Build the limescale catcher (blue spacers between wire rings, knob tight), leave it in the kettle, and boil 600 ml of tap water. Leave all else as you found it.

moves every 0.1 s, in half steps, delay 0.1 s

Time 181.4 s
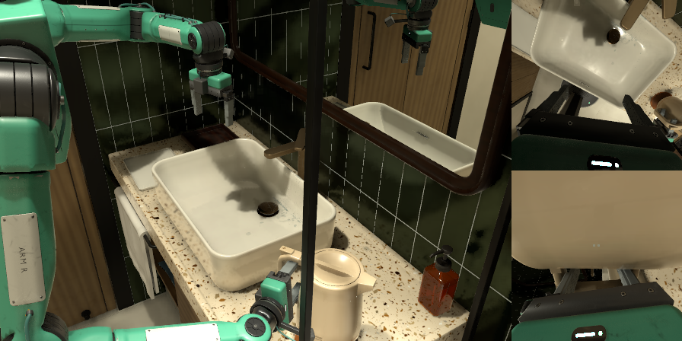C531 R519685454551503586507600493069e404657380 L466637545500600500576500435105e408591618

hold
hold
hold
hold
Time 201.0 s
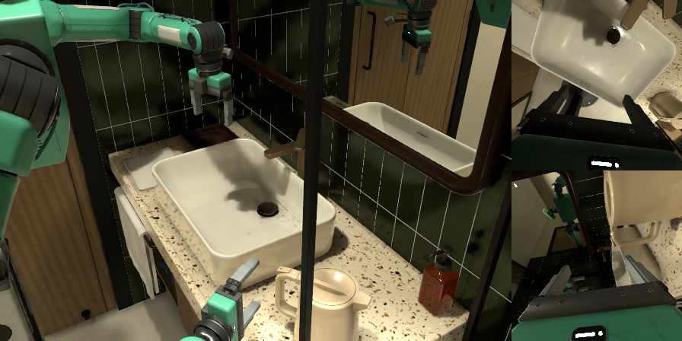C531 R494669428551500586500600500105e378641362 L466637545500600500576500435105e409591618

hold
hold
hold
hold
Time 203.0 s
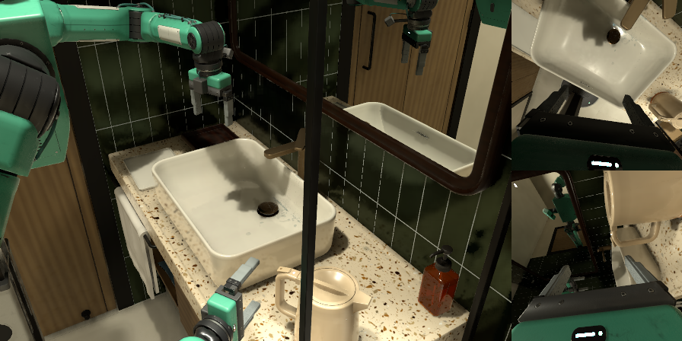C531 R494669428551500586500600500105e378641362 L466637545500600500576500435105e409591618

hold
hold
hold
hold
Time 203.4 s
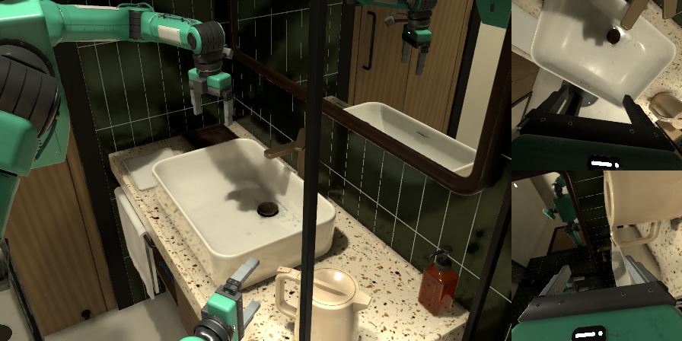C531 R494669428551500586500600500105e378641362 L466637545500600500576500435105e409591618

hold
hold
hold
hold
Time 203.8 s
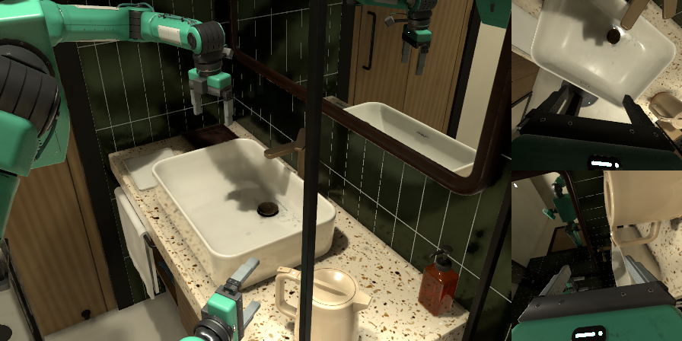C531 R494669428551500586500600500105e378641362 L466637545500600500576500435105e409591618

hold
hold
hold
hold
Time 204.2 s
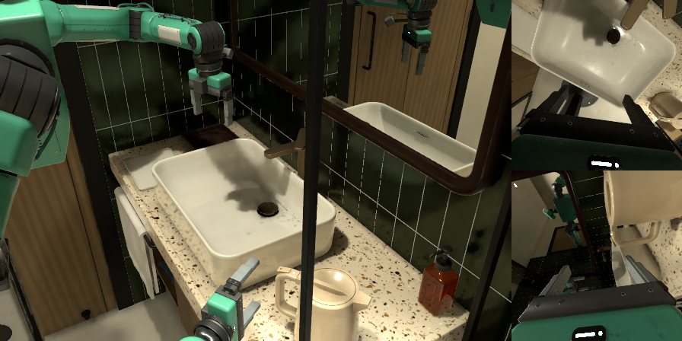C531 R494668428551500586500600500105e378641362 L466637545500600500576500435105e409591618

hold
hold
hold
hold
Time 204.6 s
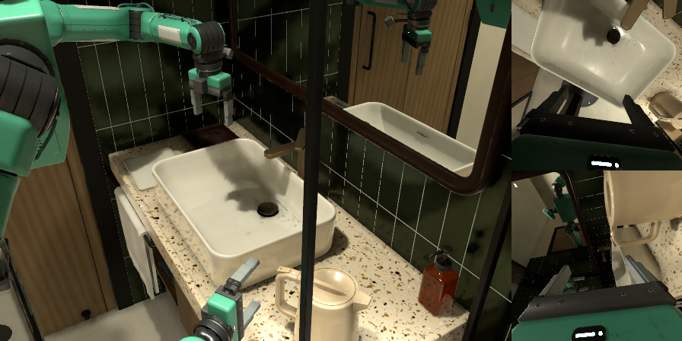C531 R494669428551500586500600500105e378641362 L466637545500600500576500435105e409591618

hold
hold
hold
hold
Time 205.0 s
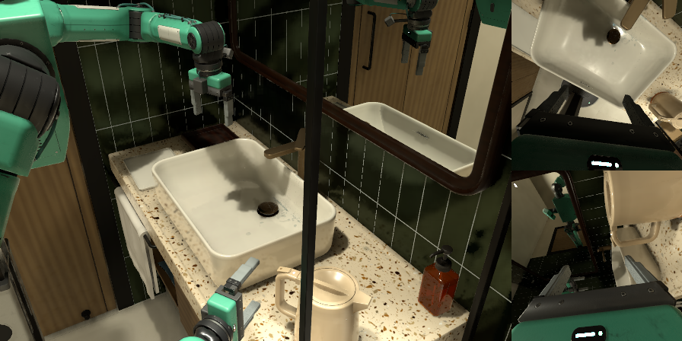C531 R494669428551500586500600500105e378641362 L466637545500600500576500435105e409591618

hold
hold
hold
hold
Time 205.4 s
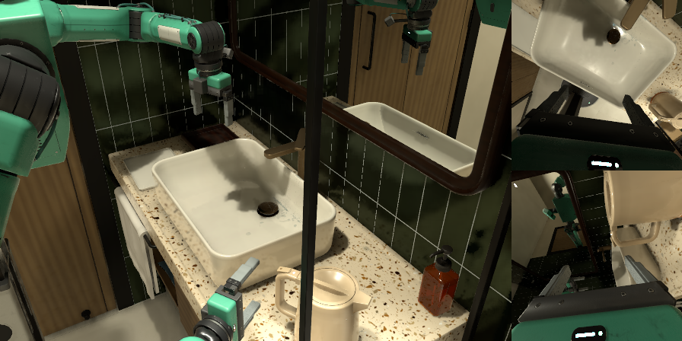C531 R494669428551500586500600500105e378641362 L466637545500600500576500435105e409591618

hold
hold
hold
hold
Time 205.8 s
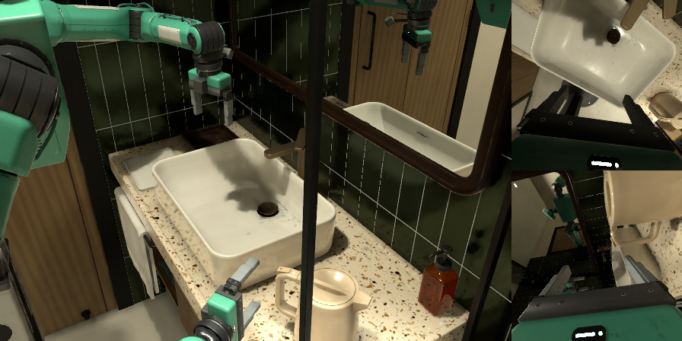C531 R494669428551500586500600500105e378641362 L466637545500600500576500435105e409591618

hold
hold
hold
hold
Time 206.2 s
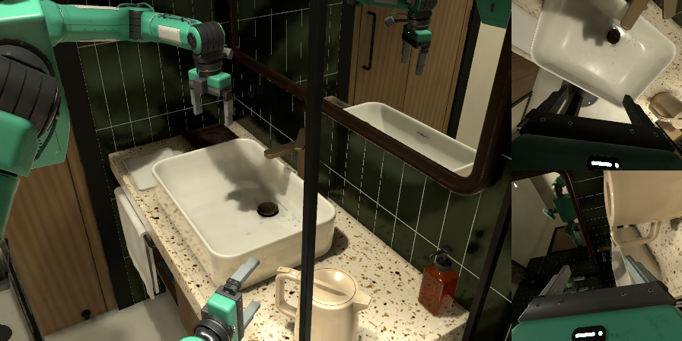C531 R494669428551500586500600500105e378641362 L466637545500600500576500435105e409591618

hold
hold
hold
hold
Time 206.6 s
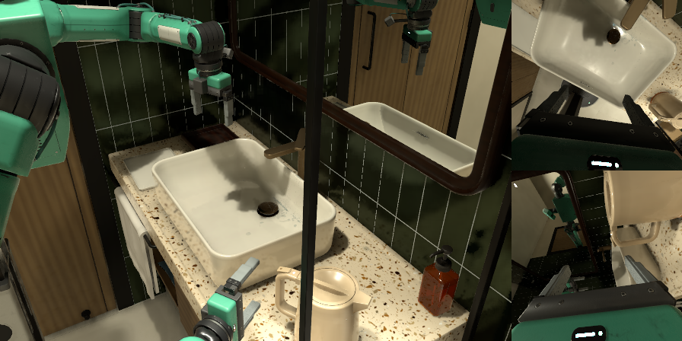C531 R494668428551500586500600500105e378641362 L466637545500600500576500435105e409591618

hold
hold
hold
hold
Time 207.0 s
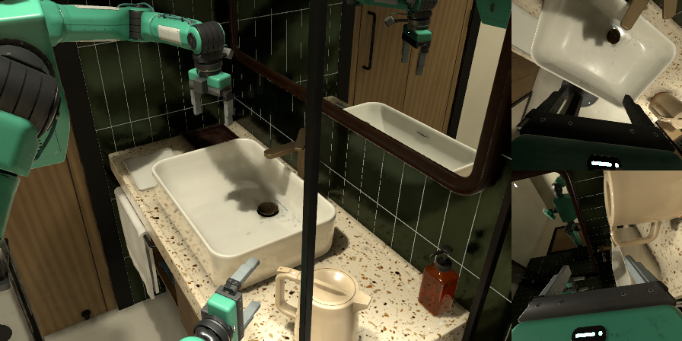C531 R494669428551500586500600500105e378641362 L466637545500600500576500435105e409591618

hold
hold
hold
hold
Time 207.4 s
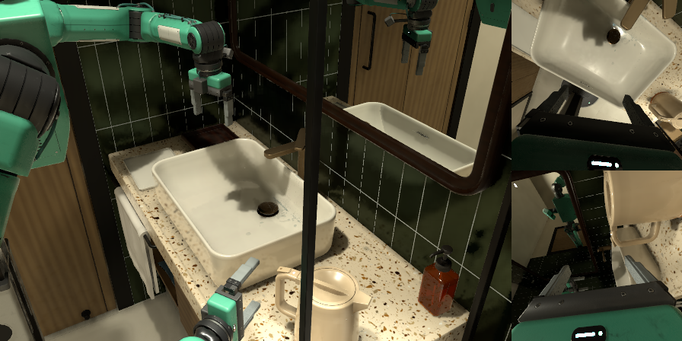C531 R494669428551500586500600500105e378641362 L466637545500600500576500435105e409591618

hold
hold
hold
hold
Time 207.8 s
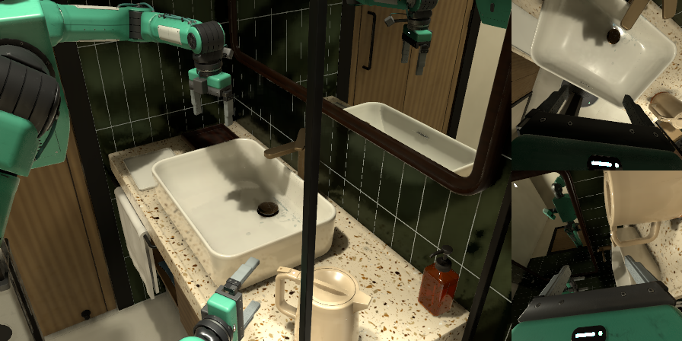C531 R494669428551500586500600500105e378641362 L466637545500600500576500435105e409591618

hold
hold
hold
hold
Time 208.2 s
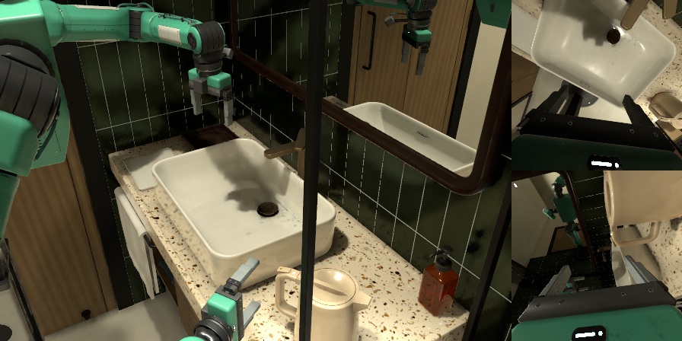C531 R494668428551500586500600500105e378641362 L466637545500600500576500435105e409591618

hold
hold
hold
hold
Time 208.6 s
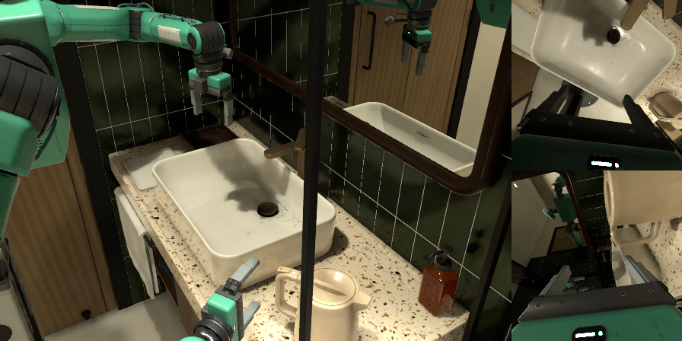C531 R494669428551500586500600500105e378641362 L466637545500600500576500435105e409591618

hold
hold
hold
hold
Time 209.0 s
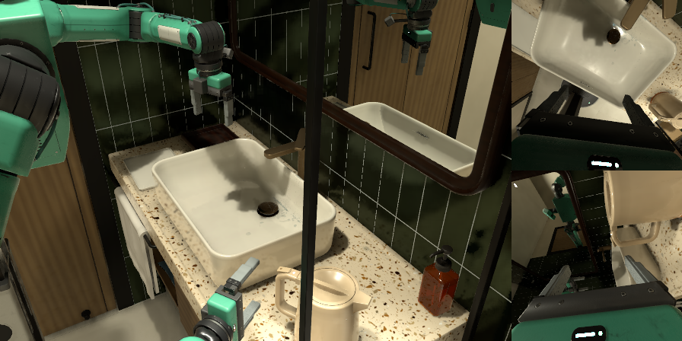C531 R494669428551500586500600500105e378641362 L466637545500600500576500435105e409591618

hold
hold
hold
hold
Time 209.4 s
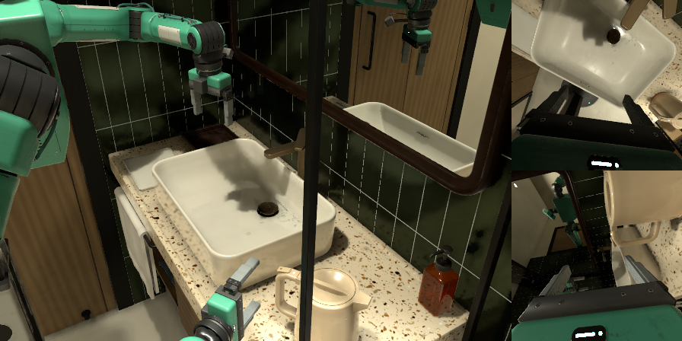C531 R494669428551500586500600500105e378641362 L466637545500600500576500435105e409591618

hold
hold
hold
hold
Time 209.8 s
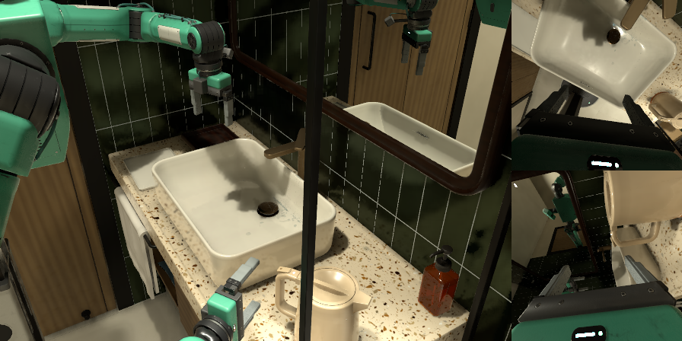C531 R494669428551500586500600500105e378641362 L466637545500600500576500435105e409591618

hold
hold
hold
hold
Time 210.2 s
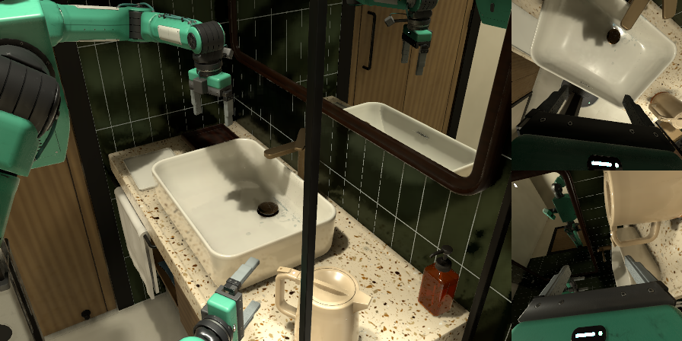C531 R494669428551500586500600500105e378641362 L466637545500600500576500435105e409591618

hold
hold
hold
hold
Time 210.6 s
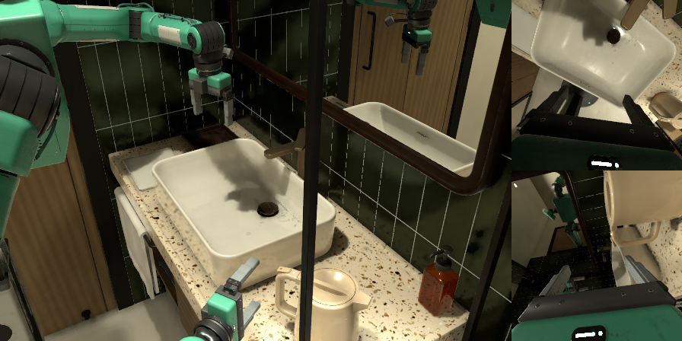C531 R494668428551500586500600500105e378641362 L466637545500600500576500435105e409591618

hold
hold
hold
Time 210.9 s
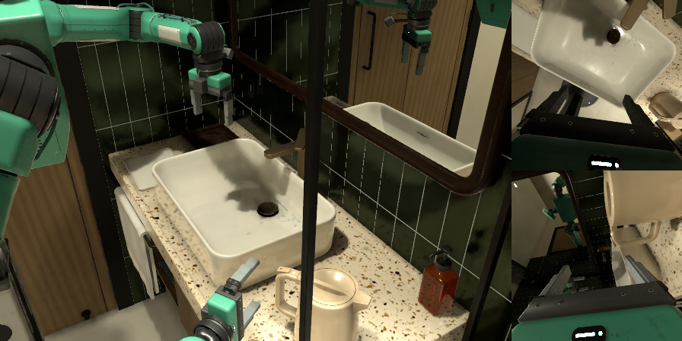C531 R494669428551500586500600500105e378641362 L466637545500600500576500435105e409591618

hold
hold
hold
hold
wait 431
done
